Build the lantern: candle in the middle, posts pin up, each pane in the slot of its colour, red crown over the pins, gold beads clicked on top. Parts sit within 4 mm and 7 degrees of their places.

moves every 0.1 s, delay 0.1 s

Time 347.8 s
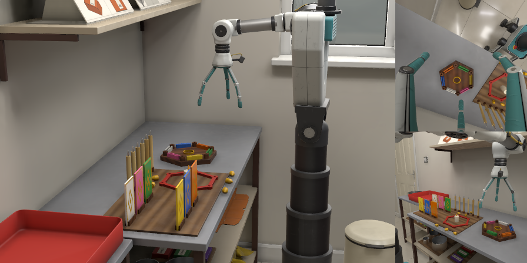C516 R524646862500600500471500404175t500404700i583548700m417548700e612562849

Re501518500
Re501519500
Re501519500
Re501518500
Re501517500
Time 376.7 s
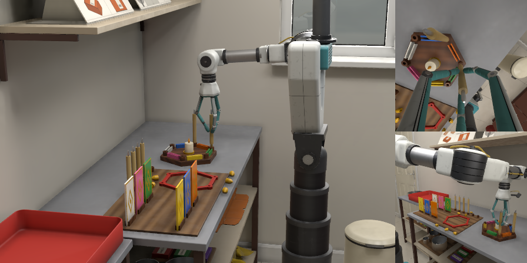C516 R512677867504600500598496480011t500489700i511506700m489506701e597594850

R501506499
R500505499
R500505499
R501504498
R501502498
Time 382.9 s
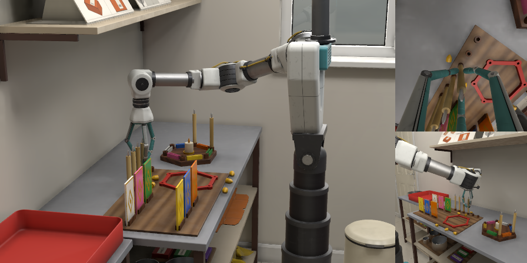C516 R448683787500600500598500480013t500488700i511507700m489507700e531613820

Rt500509497i494495497m505493497
Ri492493497m507492497
hold
hold
R501486498
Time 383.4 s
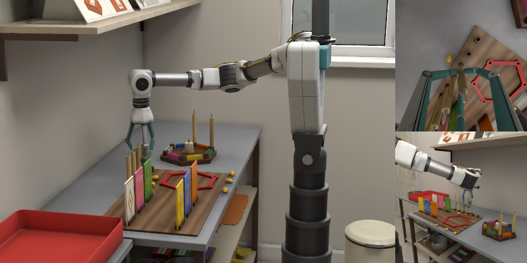C516 R448683787500600500598500480011t500490699i511507700m488505700e531613820

R501473499
R502463507
R506462519
R511469539
R516475558
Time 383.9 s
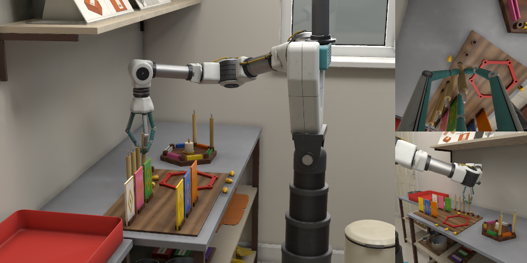C516 R448673791500600500598500480011t500490699i511507700m488505700e531609822

R520485573
R522492581
R523497584
R523500585
R523501586500500500500
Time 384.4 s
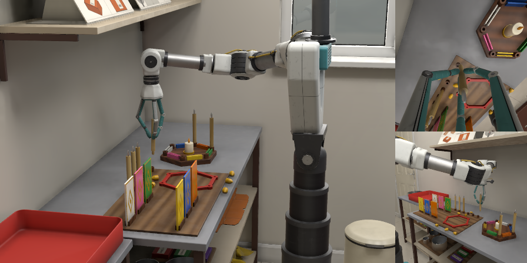C516 R456668821500600500598500480011t500490699i511507700m488505700e543603833

R523501586
R523501585
R523501584
R523504582
R521506577
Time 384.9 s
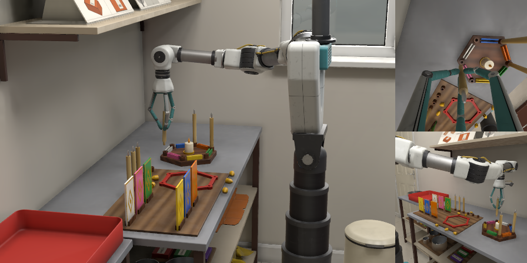C516 R466670860500600499598500480011t500490699i511507700m488505700e554598840

R518511561
R513513543
R508510524
R504505510
hold
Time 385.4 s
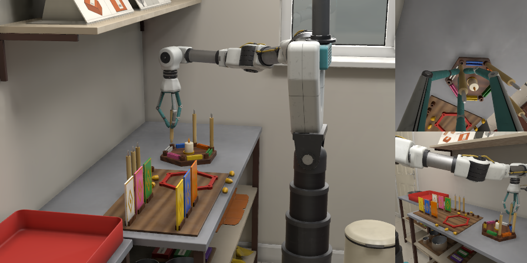C516 R471674878500600499598500480011t500490699i511507700m488505700e553597840

hold
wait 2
R500498498500500498500
R499498499500500497500
R498498498500500497500
R499499499
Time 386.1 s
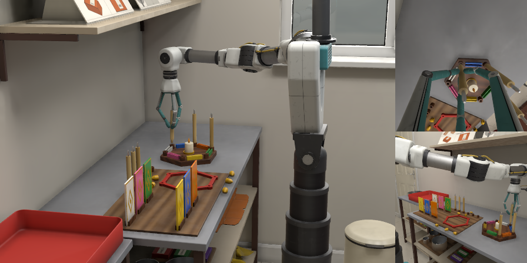C516 R471674878501600500598498480011t500490699i511507700m488505700e551597839

R501501498
R501502498
R501504498
R501505498
R501506498
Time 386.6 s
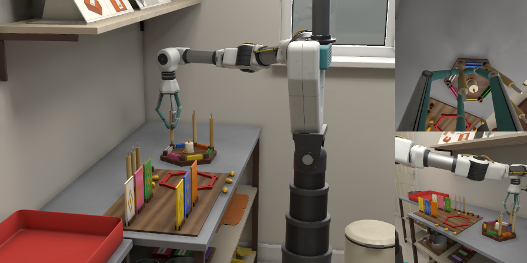C516 R470676878503600500598497480011t500490699i511507700m488505700e549597838

R501506499
R501505499
R501505498
R501505498
R501505498
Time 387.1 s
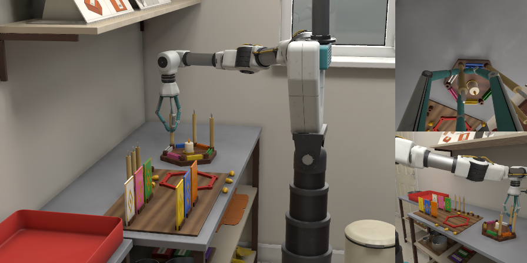C516 R470679878503600500598497480011t500490699i511507700m488505700e549599838

hold
hold
hold
R502499498
hold
Rt500499500i499499500m501500500
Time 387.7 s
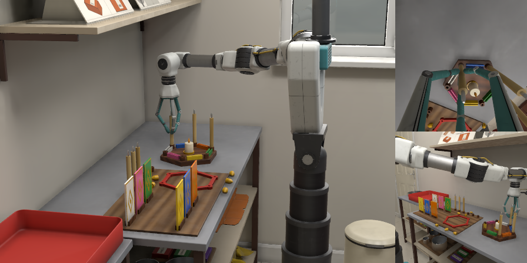C516 R470680878503600500598497480011t500490699i511507700m488505700e548599838

R501498498t500501500i500500501m500500501
Rt500499500i501500500m499500500
R501497499t500499500i501501500m499501500
R501495499t500498500i502501499m498501499
R501493498t500497500
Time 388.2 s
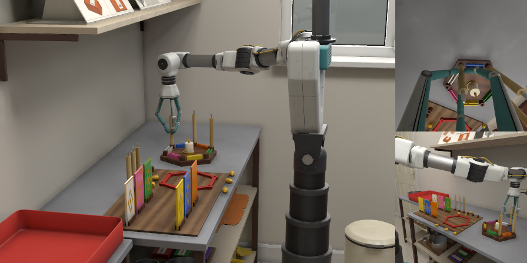C516 R470680878503600500598497480015t500487700i512508700m486506701e548599838

R501486498t500492500i507503500m494504500
R501476498t500487500i511506500m490507500
R501465497t500484500i514508500m487509500
R501458494t500483499i515508499m486509499
R501457484t500483500i515508500m485509500
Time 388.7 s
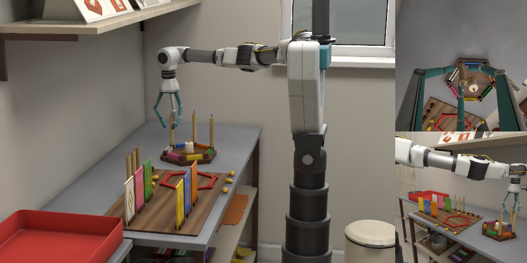C516 R470671878503600500598497480052t500468700i528517700m472516700e550595839

R500460468t500483500i515508500m485509500
R499467450t500488500e512501505
R497475433
R497483423500500500500
R496489417
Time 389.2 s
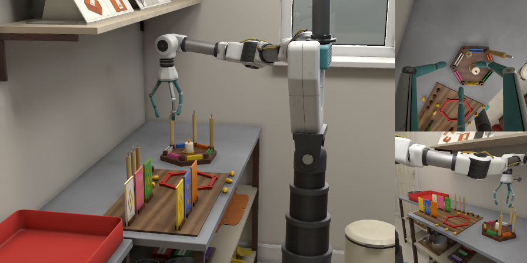C516 R469658859503600500598498480086t500450699i543524700m457525700e555595842

R495492415
R492493414499500501500
R488494415
R484495416
R479495418
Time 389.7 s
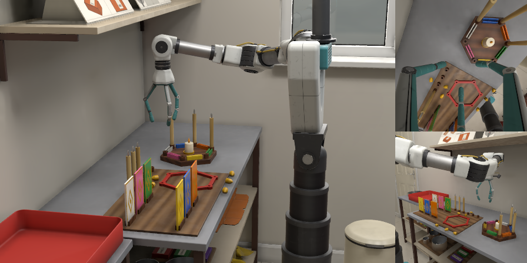C516 R466656828501600501598499480086t500450699i543525700m457525700e553598840

R474494419
R471494420500500501500
R469495421e455497469
R468497424e457495467
R468499427499500501500
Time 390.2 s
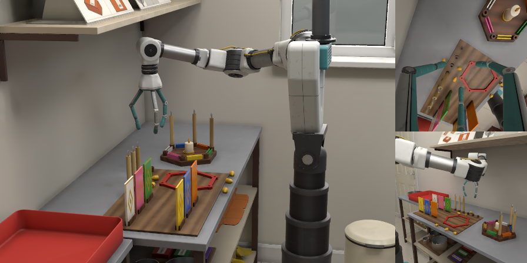C516 R454655796501600501598499480086t500450699i543525700m457525700e537600830

R473503438
R480508452
R488509470500500501500
R495507484
hold
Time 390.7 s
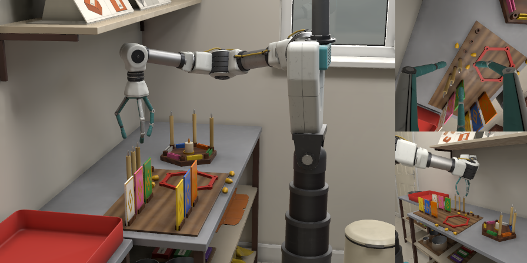C516 R445658775500600500598500480086t500450699i543525700m457525700e522600816

R500500498
hold
hold
R500513500t500503500i498499499m502499499
R500530500t500508500i493496499m507496499
R501549501t500512500i490494500m510494500
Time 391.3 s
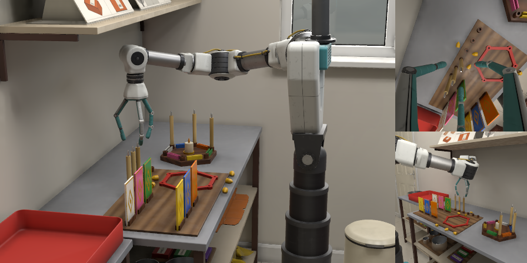C516 R444660774500600500598500480083t500452699i542524699m458524699e522600816

R501558500t500512500i490494500m510494500
R501555499t500512500i490494500m510494500
R501546499t500512500i490494500m510494500
R501528499t500501500i499500500m501500500
R501514499t500505499i493496499m507496499
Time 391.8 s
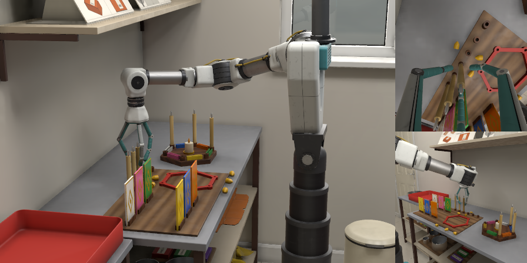C516 R444682775500600500598500480046t500471699i526515699m474515699e525610814

Rt500502500i498499500m502499500
R501500499t500504500i496498500m504498500
Rm501499500
Rt500507499i490494498m510494498
Rt500502500i499499500m502499500
Rt500503502i496498502m504498502
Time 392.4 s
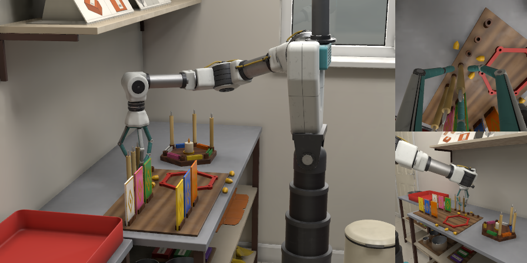C516 R445683775500600500598500480035t500475699i521512699m479512699e525611814

Rt500503501i496498501m504498501
Rt500505501i496498501m504497501
Rt500507500i494496500m506496500
Rt500507500i494497500m505497500
Rt500507499
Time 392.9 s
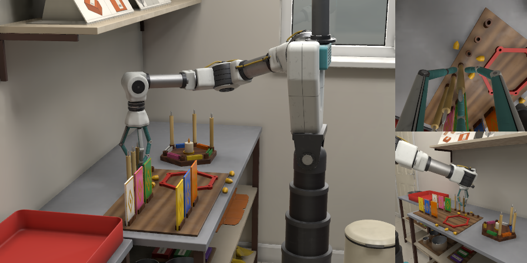C516 R445683775500600500598500480021t500482700i514508700m486508700e525611814

hold
Rt500505499i497498499m504498499
Rt500507498i495496498m506497498
Rt500508497i494494497m508496497
Rt500508497i493493497m509494497
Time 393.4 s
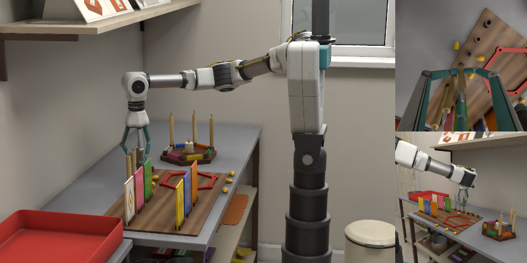C516 R445683775500600500598500480012t500488700i511507700m489507700e525611814

Rt500508497i492492496
Rt500508497m508492496
hold
R500497499
R501486498
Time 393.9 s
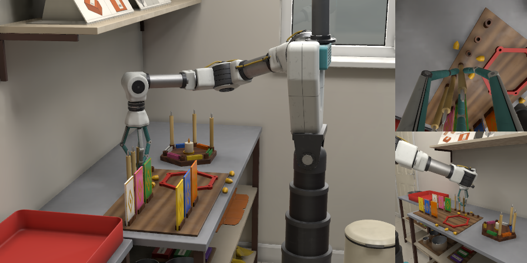C516 R445683775500600500598500480011t500488699i511505700m490506700e525611814

R502473499
R507464504
R514463513
R528468529
R541475544
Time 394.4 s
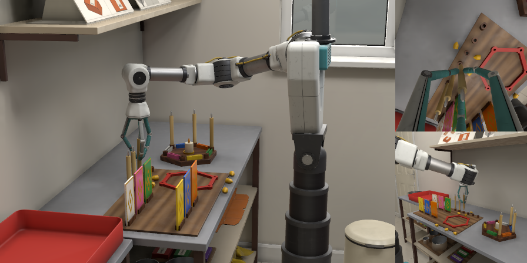C516 R446674776500600500598500480011t500488699i511505700m490506700e526607817

R552485556
R558492561
R560497563
R560500564
R560501564
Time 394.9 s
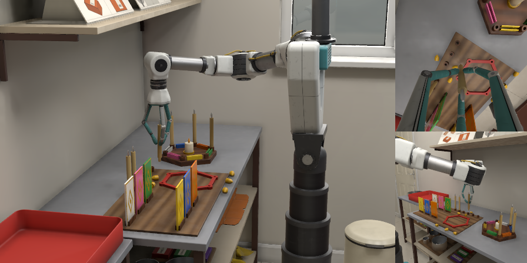C516 R465668798499600500598501480011t500488699i511505700m490506700e546604835

R560501564
R560501564
R560502564
R558504562
R554506558
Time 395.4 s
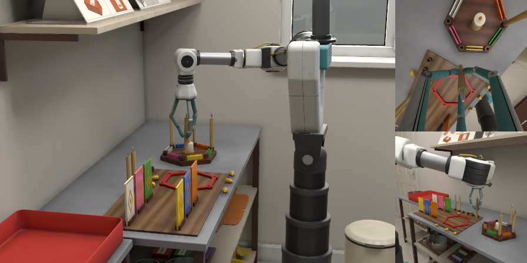C516 R489669824500600500598500480011t500488699i511505700m490506700e576598848

R544511546
R532513533
R518510518
hold
R503501501
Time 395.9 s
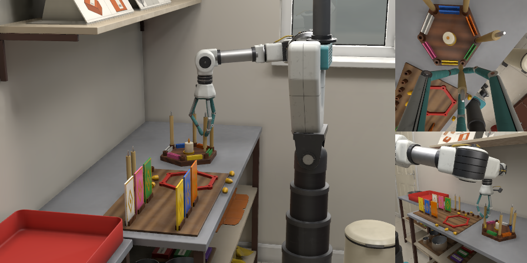C516 R506674843500600500598500480011t500488699i511505700m490506700e595592850

hold
hold
R500499498
R499499498501500498500
R499500498
R499502498
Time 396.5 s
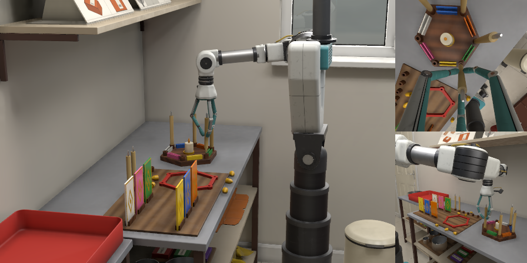C516 R507674843501600500598499480011t500488699i511505700m490506700e594592850

R500504499
R501505499
R501505499
R501505499
R501504499
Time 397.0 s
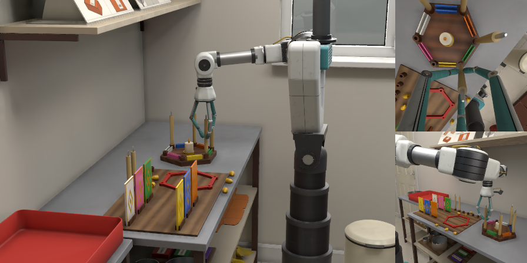C516 R506676843502600501598498480011t500488699i511505700m490506700e594593850

R500504499
R500504498
R500505498
R501505498
R501505499
